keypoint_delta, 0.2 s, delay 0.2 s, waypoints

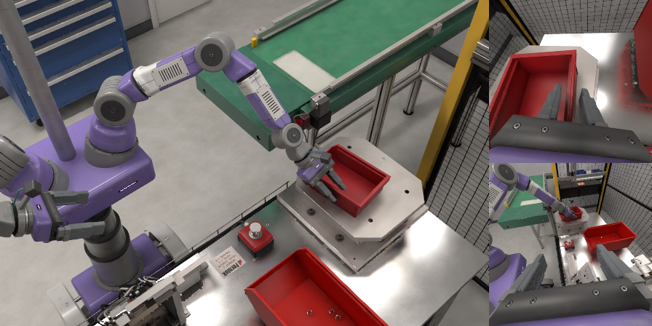R -350 895 627, 78 46 42, 52 -11 -85, 94. L 232 1198 899, 64 69 -35, -69 31 -65, 35. Camera 1378, -2 76 65, 100 3 0

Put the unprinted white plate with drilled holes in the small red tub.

L493473499499501499500501498
